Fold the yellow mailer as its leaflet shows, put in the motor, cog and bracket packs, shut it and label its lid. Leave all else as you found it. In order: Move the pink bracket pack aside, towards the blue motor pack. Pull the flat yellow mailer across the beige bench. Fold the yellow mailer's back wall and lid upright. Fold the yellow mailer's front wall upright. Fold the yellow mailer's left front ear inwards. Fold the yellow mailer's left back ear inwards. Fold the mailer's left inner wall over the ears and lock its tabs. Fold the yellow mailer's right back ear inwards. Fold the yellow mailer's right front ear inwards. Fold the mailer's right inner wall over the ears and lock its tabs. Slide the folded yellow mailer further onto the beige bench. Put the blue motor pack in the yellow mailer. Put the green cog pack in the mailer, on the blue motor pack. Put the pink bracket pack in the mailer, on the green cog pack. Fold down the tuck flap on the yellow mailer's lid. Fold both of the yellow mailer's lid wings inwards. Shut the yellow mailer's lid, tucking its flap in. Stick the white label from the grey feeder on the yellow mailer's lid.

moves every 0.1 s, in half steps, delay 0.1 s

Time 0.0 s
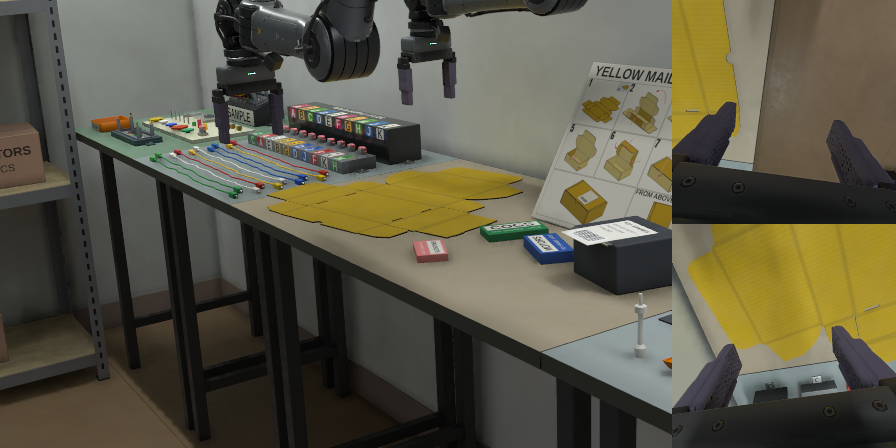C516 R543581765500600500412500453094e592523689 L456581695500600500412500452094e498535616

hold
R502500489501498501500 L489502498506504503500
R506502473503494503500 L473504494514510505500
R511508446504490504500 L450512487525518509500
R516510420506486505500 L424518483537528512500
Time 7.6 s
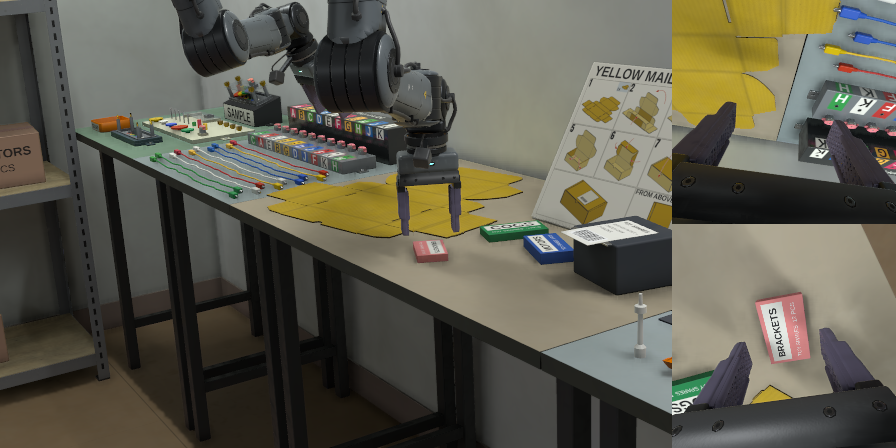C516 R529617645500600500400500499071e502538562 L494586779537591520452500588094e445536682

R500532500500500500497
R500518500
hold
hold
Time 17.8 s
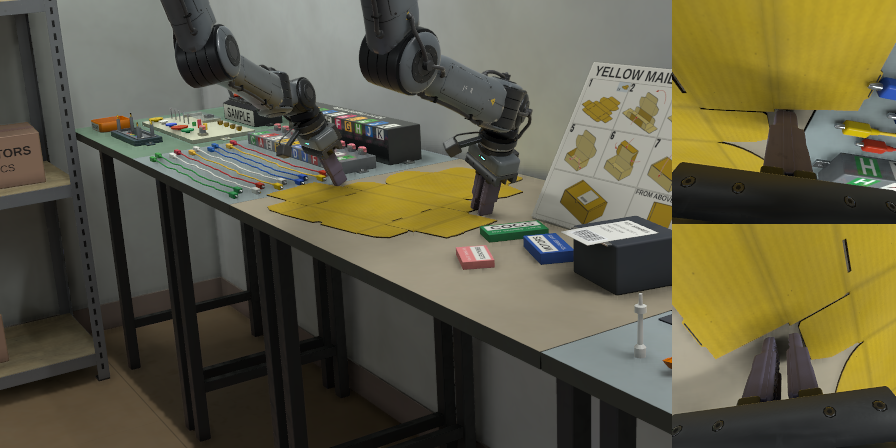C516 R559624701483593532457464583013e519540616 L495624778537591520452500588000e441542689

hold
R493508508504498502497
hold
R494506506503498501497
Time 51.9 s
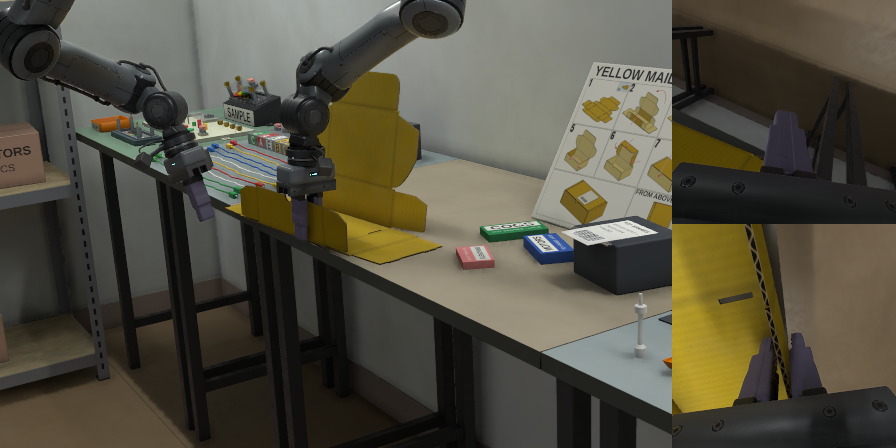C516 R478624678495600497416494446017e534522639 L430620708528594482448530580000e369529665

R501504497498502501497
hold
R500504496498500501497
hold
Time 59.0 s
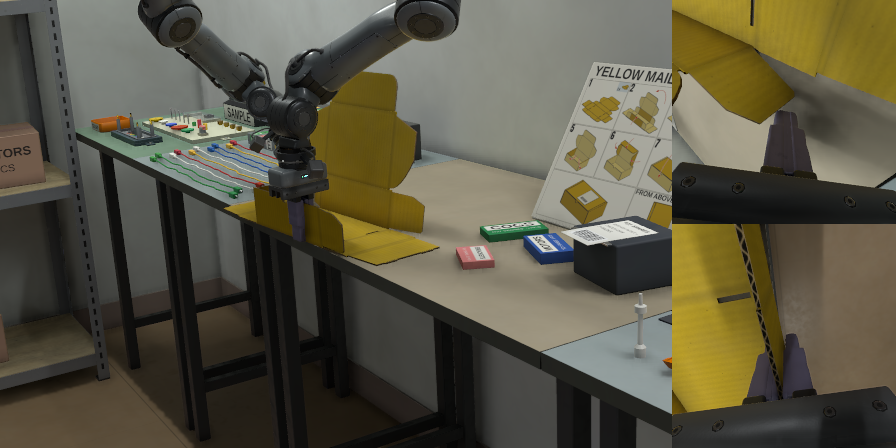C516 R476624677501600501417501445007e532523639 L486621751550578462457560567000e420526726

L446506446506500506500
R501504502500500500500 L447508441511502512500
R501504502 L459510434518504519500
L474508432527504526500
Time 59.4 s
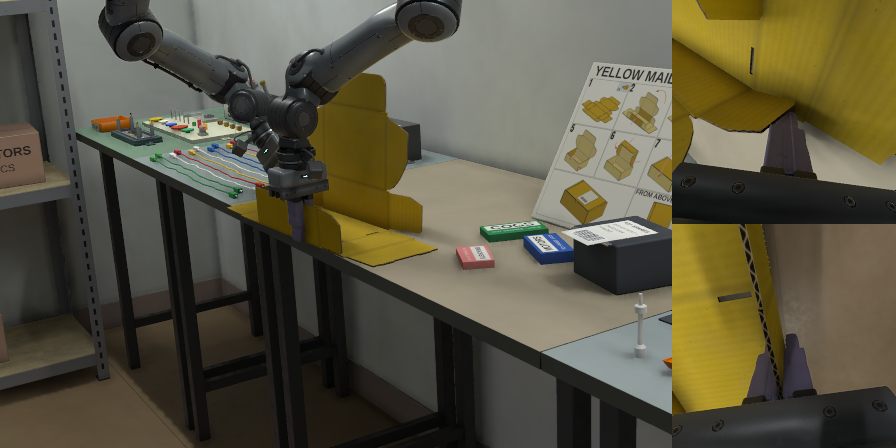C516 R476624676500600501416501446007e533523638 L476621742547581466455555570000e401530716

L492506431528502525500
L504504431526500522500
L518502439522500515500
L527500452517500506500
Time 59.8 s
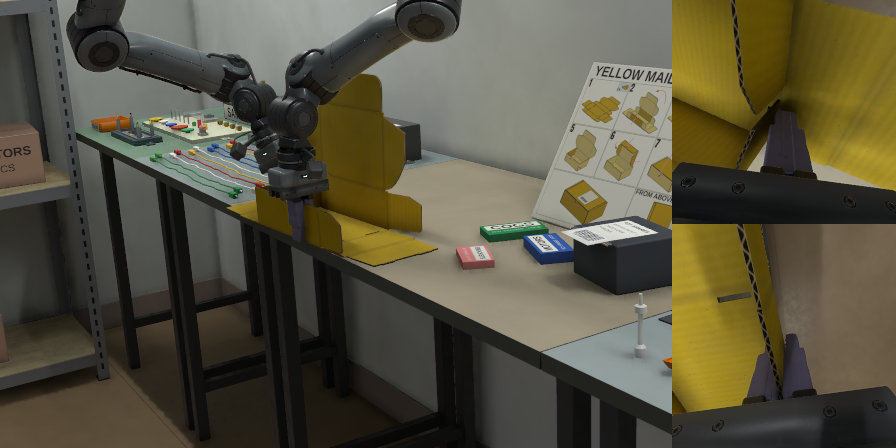C516 R476624676501600501416501446007e533523638 L473622729532593481449534579000e390533705

L533500465512498500500
L534500478508498498500
L531498489507498496500
L529498495506500494500
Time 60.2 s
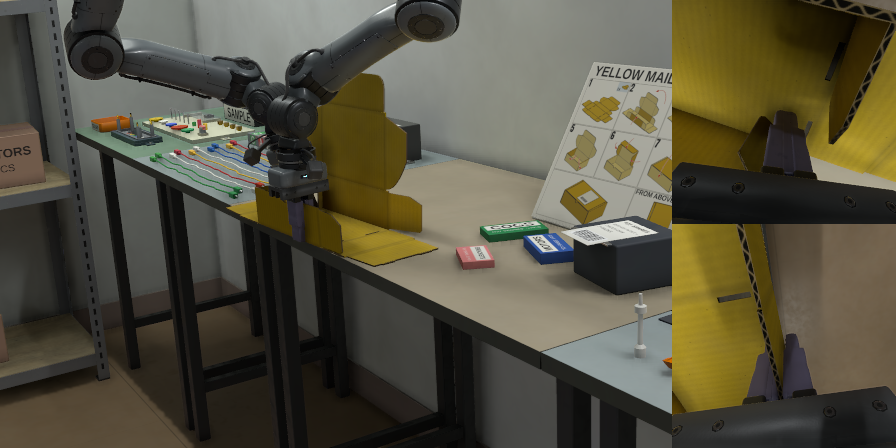C516 R476624676501600501416501446007e532523638 L480622719528596493446521582000e390535700

L522500499504500495500
L517500502
L510500501
L505500501
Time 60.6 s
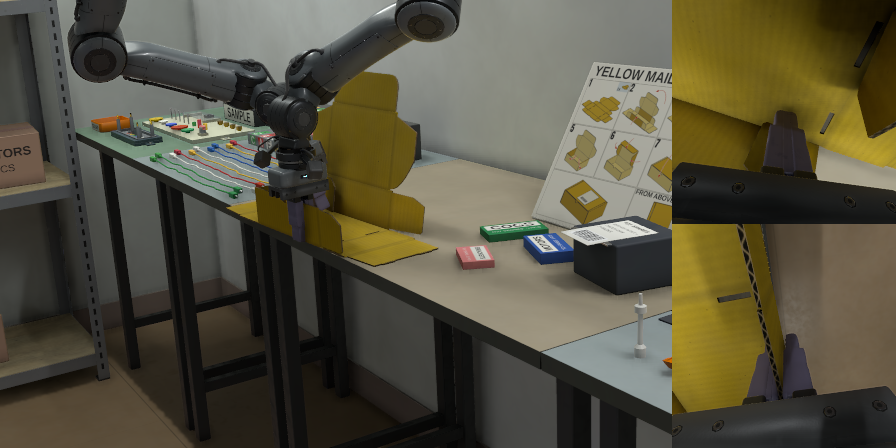C516 R476624676501600501416501446007e532523638 L485622718531595497447520582000e392537699

hold
L497500499
L483500503498500501500
L469500506495500503500
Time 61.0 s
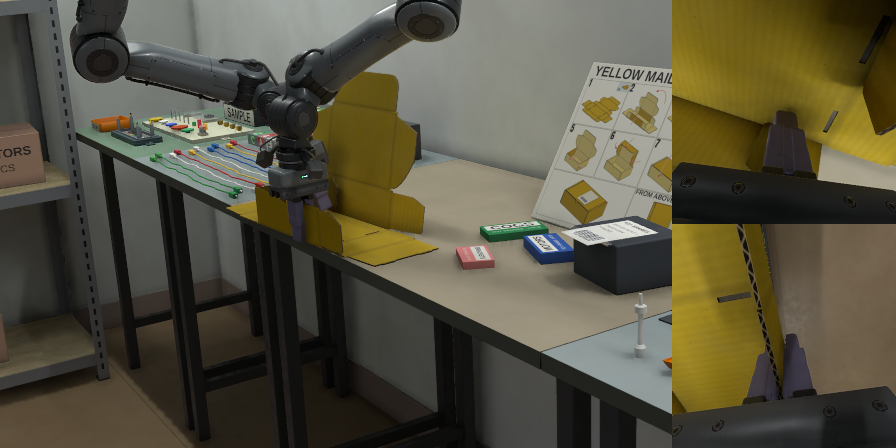C516 R476624676501600501416501446007e532523638 L486622718531595496447521582000e392537699

L455500519490502506500
L447502533484504505500
L454500548483502498500
L465498555482500492500
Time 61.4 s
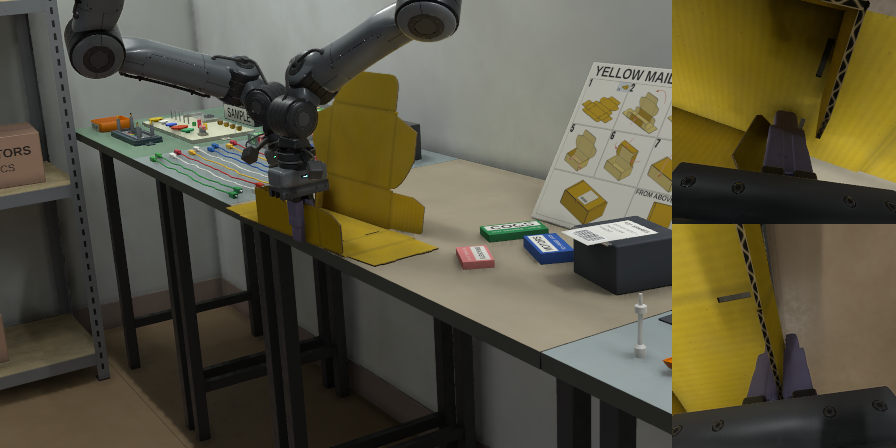C516 R476624676501600501416501446007e532523638 L477622722528595489447525581000e390534702

L482498548482500489500
L491498533488500491500
L497498515493500495500
L499500505
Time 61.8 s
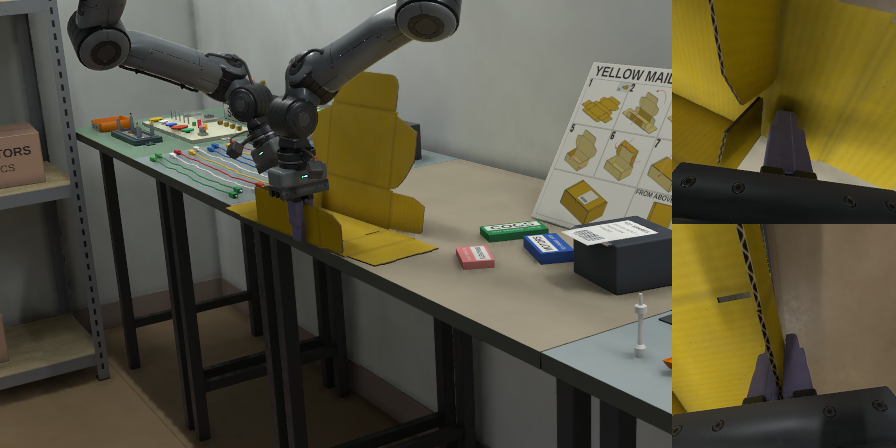C516 R476624677501600501416501446007e532523638 L472622731534591478449537578000e391532708

hold
hold
hold
hold
L489494509509498495500
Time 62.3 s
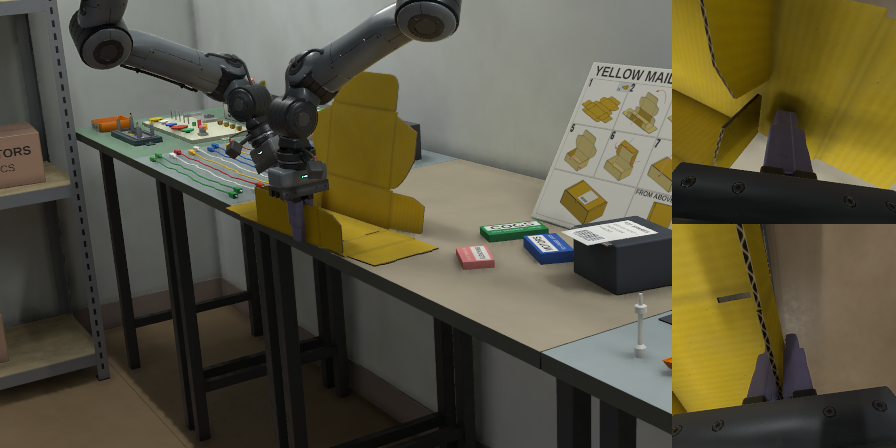C516 R476624677501600501416501446007e532523638 L471622733535591476450540577000e391532709

L472484519518496492500
L445478525527494487500
L425474530535494480500
L405476520537494481500
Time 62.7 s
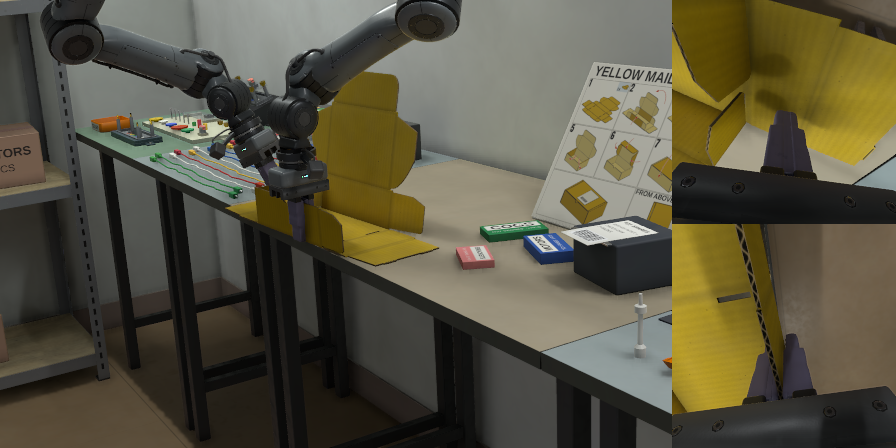C516 R476624677501600501416501446007e532523638 L465619736541590489450533580000e380528704

L395482510537494481500
L391492499533494481500
L392500493529494483540e437454416
L405516493529494486540
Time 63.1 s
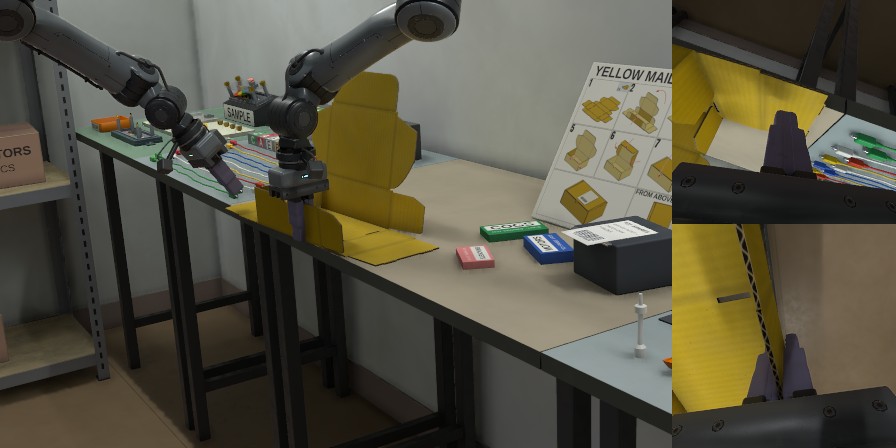C516 R476624677501600501416501446007e532523639 L440615738555582516450517585000e357515689

L424536493529494486540
L458556504528494484540
L492568514526494485540
L523554524520494491531
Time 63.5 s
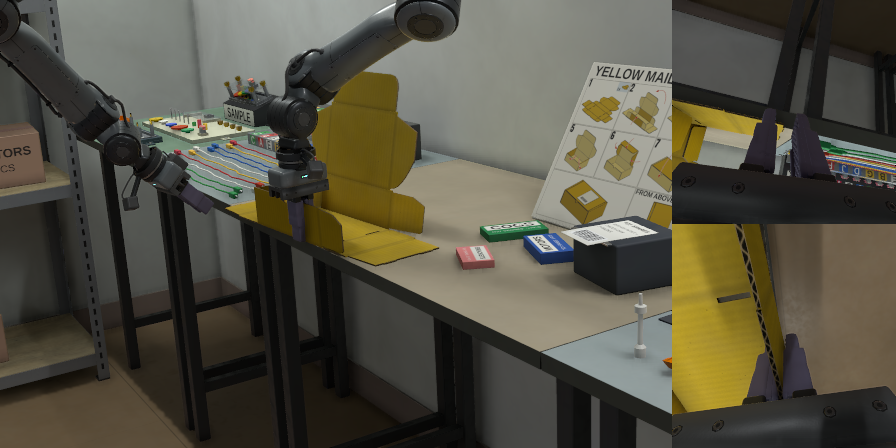C516 R476624677501600501416501446007e532523639 L426622738562571533448506585019e354515675

L537532527510496494500
L533504525498498497500
L525478520487500498500
L516456512474502494500
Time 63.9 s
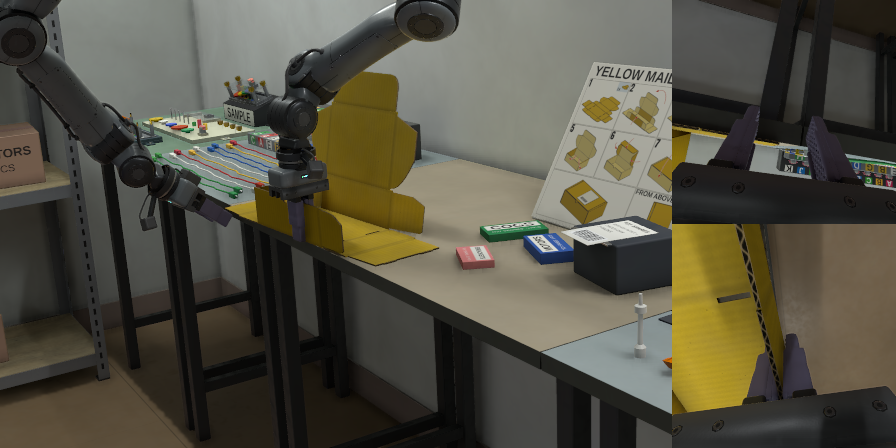C516 R476624677501600501416501446007e532523639 L433629744565565540446503584050e363524675

L511444503460502491500
L512440493453504490500
L517440485452506493500
L522444478457508497500
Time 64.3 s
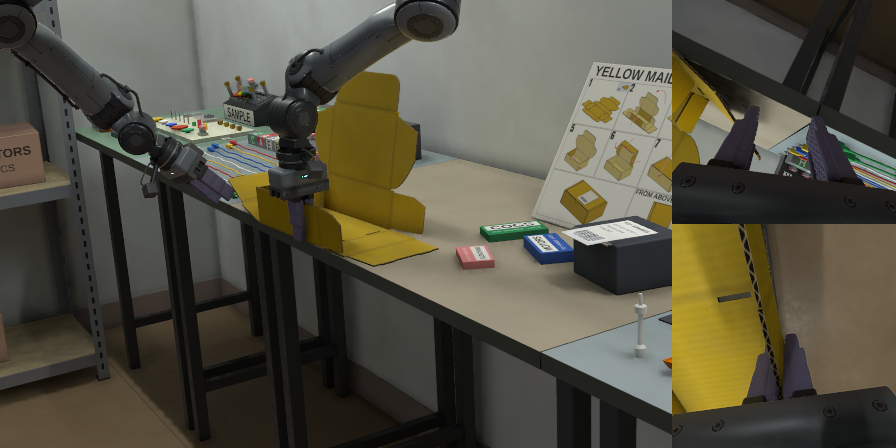C516 R476624677501600501415502447007e532523639 L436617743570569518449531580050e357518684

L527448471462510499500
L532452463467510503500
L534456459474510506500
L538462457482510508500
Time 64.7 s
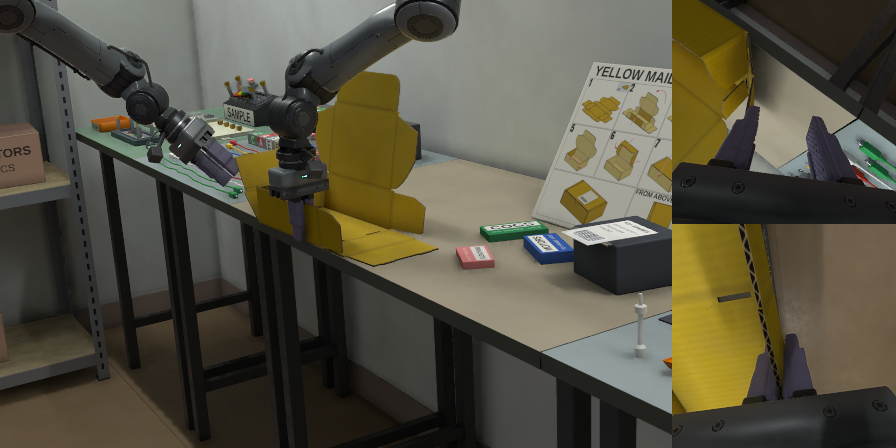C516 R476624677501600501415502447007e532523638 L442606736569572494454551573050e356512693

L543468459491508512500
L550474462498506513500
L554480466505506513500
L557486467517504518500
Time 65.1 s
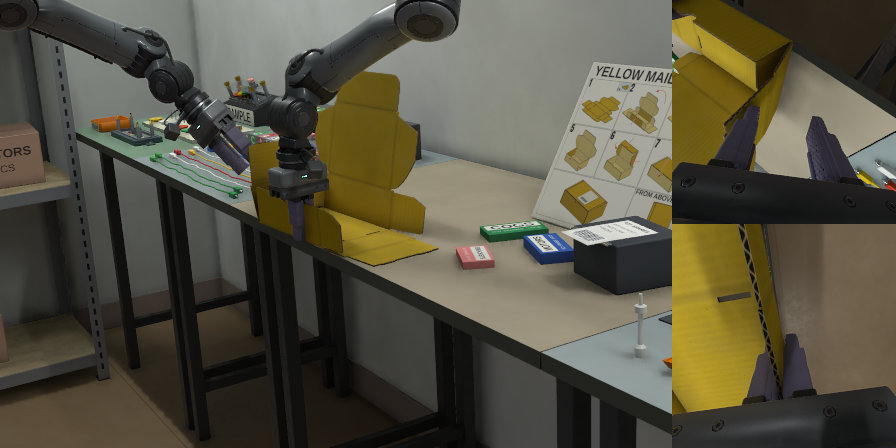C516 R476624677501600501415502447007e532523639 L451600729563577486453551572050e356511697

L558492469526502522500
L556504472536500523500
L553514480545500522500
L546526483541498518500e528544456
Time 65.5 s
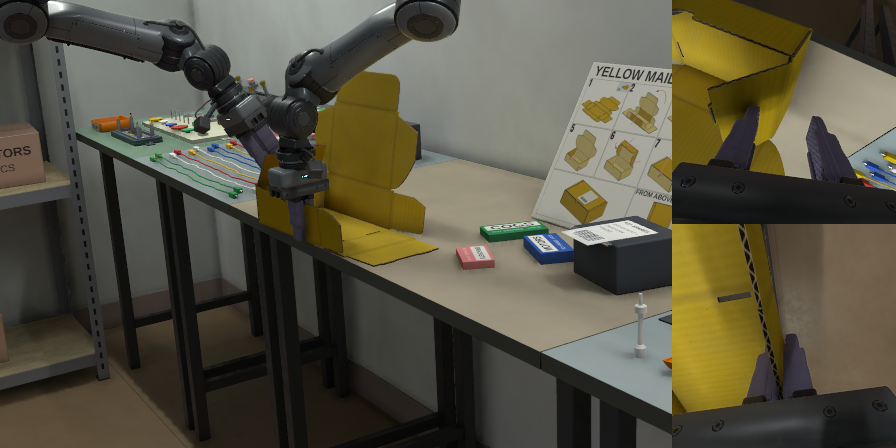C516 R476624677501600501416502446007e532523638 L463598722550587501448528581049e361517695

L534536487533498509500e523536459
L522540494524498502500e516526468
L515542498514498496500
L515542503512500493500
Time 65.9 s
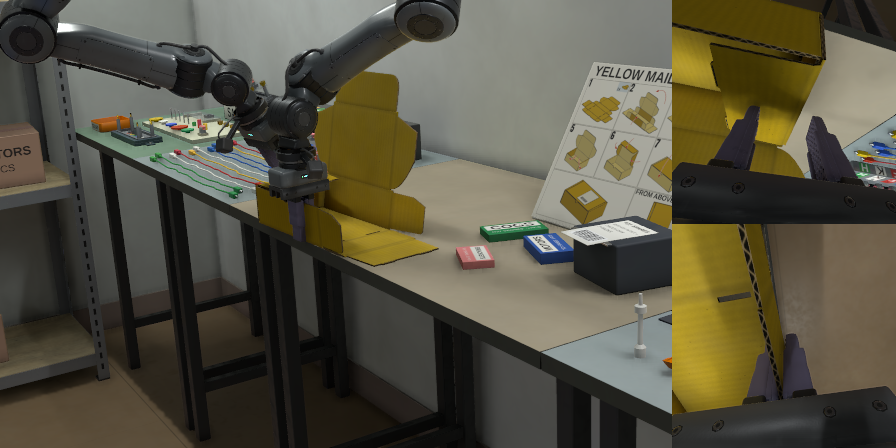C516 R476624677501600501416502447007e532523639 L471605719542588524446503584050e366525687

L515542505511500491500
L516540512508500491500
L515536517508498491500
L510532517507498492500
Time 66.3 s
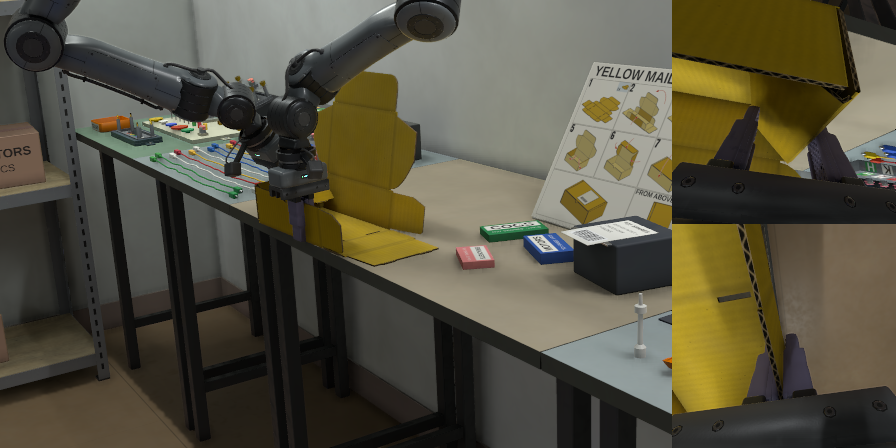C516 R476624677501600501416501446007e532523639 L476614721548582530446500584050e369529684

L503524521506498494500
L497516523505496497500
L494510522504494500460
L493508520503496501460
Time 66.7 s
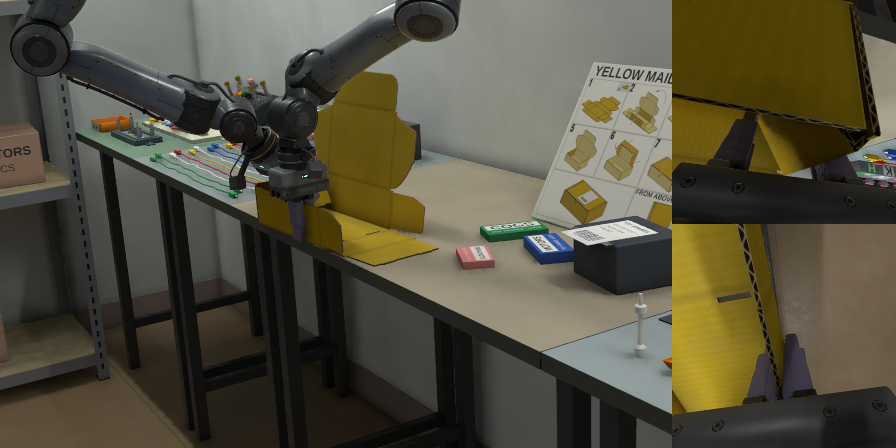C516 R476624677501600501416502446007e532523639 L477617723552579533445501584051e372531683

L495506519503498501460
hold
hold
L493504516505496501460
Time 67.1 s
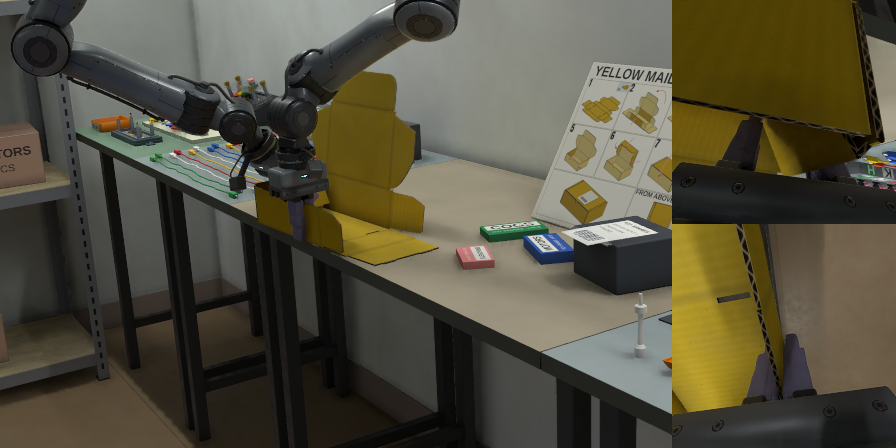C516 R476624677501600501416502446007e532523639 L477617723552579532445502584042e372531683

L498504508505498501490
L502504503506498503490
L502504503506496503490
L501504502505496501490
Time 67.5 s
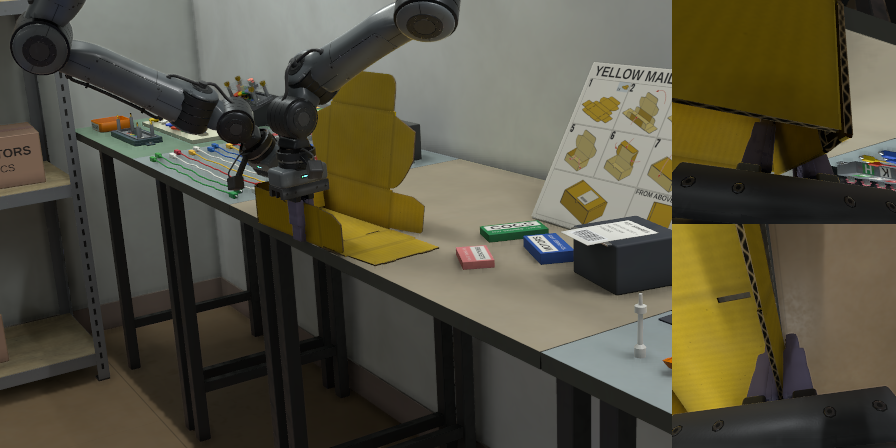C516 R476624677501600501416502446007e532523639 L477617725552579532446502584026e372530684

L500504504505496501490
L501504502505496504490
L503504501506496503490
L503504501505498501490
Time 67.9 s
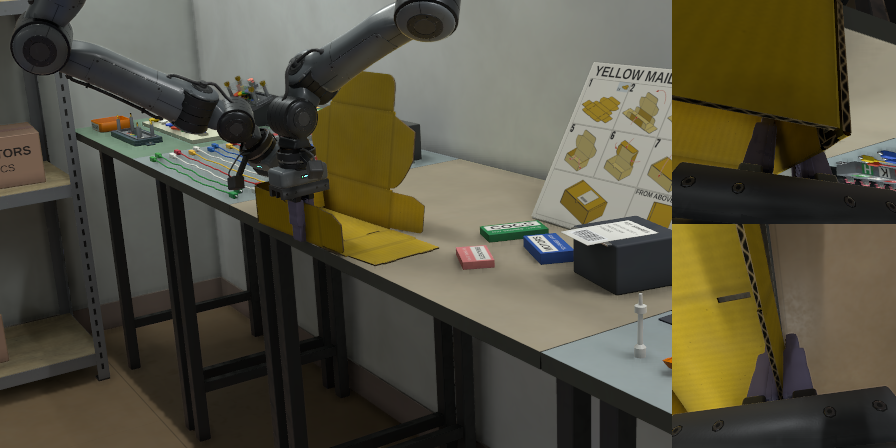C516 R476624677501600501416502446007e532523639 L476617725552579532445502584021e372530684

L501504502504498502490
L502504499505496501490
L502504499505496501491
L502504499505496501491
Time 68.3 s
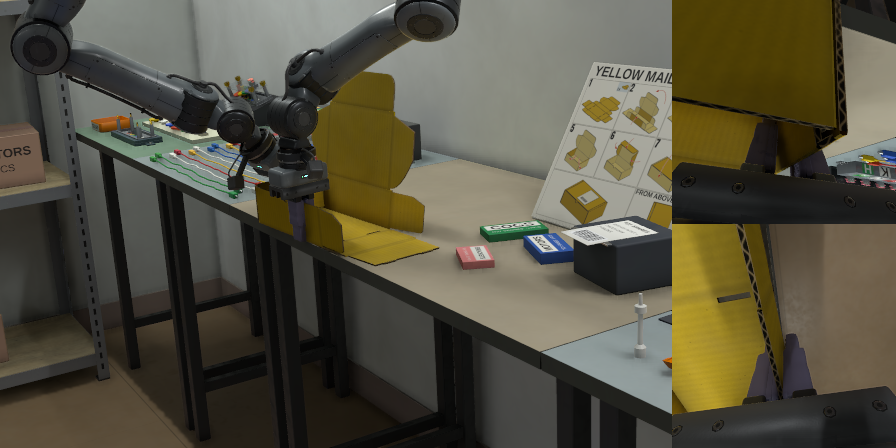C516 R476624677501600501416502446007e532523639 L476617725552579532445502584018e372530684

hold
L503504498504496502492
L503504498505496501492
L503504498505498501492
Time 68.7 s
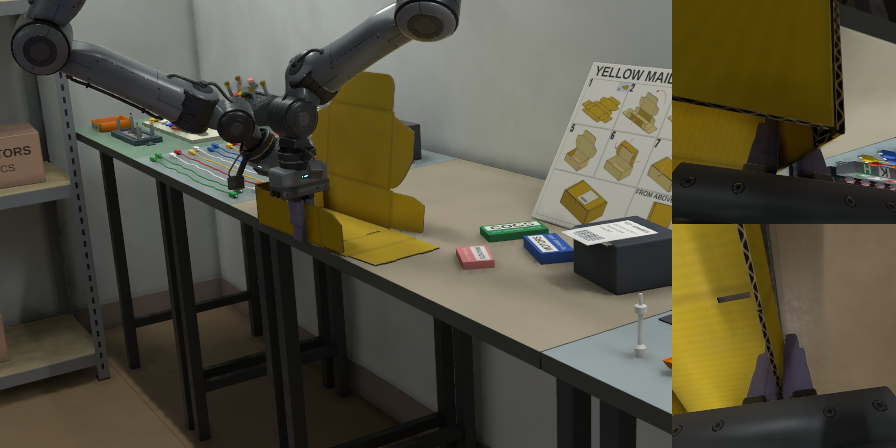C516 R477624677501600501416502446007e532523639 L476617725552579532445502584016e372530684

hold
L502504496504500502500
L502504496503502501500
L502504496503504501500
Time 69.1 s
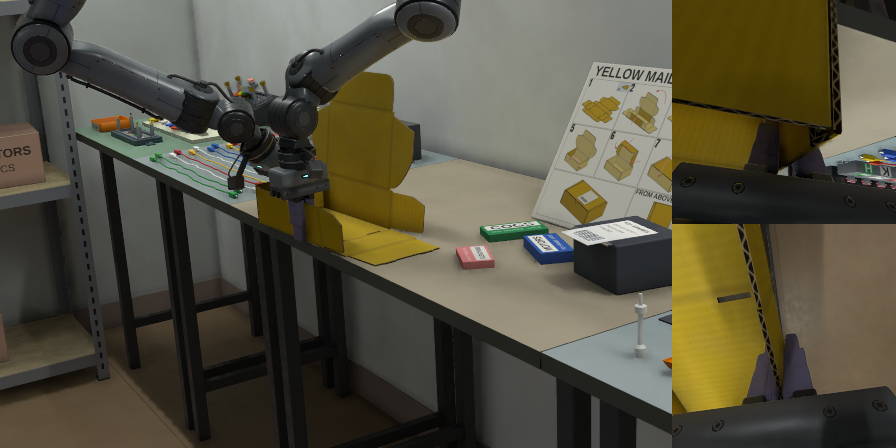C516 R477624677501600501416502446007e532523639 L476617725552579532446501584015e372530684

L501504497503502501500
L501504497503498501500
L501504497503492501493
L501504497500490500494
